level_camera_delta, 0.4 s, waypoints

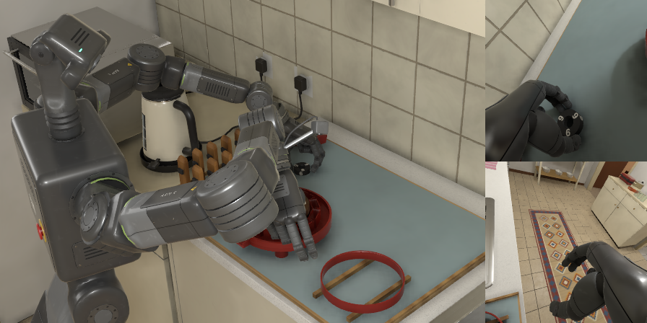R 56 910 1158, 28 96 0, 1 0 -100, 59, tips 15 10 125, 23 84 125, 6 83 126, -10 40 66, -22 39 59. L 81 1159 1791, 0 100 -8, -100 0 8, 45, tips 15 -16 125, 24 -76 126, 6 -77 125, -10 -40 66, -21 -39 59. Base. Camera 1186, -4 53 84, 100 7 0

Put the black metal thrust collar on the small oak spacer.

R500500500t500500500m500500500r500500500l501500500 L500500500500500500479t500498500i500508500m500507500r500500500l500500499 B500500500
